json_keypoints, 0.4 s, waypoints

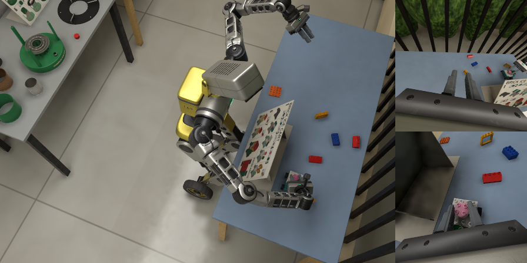R 498 -123 81, -28 69 -67, 92 38 0, 30. L 334 436 409, 79 -21 -58, -26 -97 0, 20. Base. Camera 359 -819 1914, -20 37 -91, 92 39 -4
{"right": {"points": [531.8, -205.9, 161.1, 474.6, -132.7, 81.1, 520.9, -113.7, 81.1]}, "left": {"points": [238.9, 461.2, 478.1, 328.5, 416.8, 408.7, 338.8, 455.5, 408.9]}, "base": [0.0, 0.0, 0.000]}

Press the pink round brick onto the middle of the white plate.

{"right": {"points": [531.8, -205.5, 160.4, 465.4, -136.3, 80.2, 530.2, -109.7, 80.1]}, "left": {"points": [239.4, 461.1, 478.4, 323.7, 397.4, 408.8, 344.3, 474.7, 409.1]}, "base": [-0.2, 0.0, 0.000]}
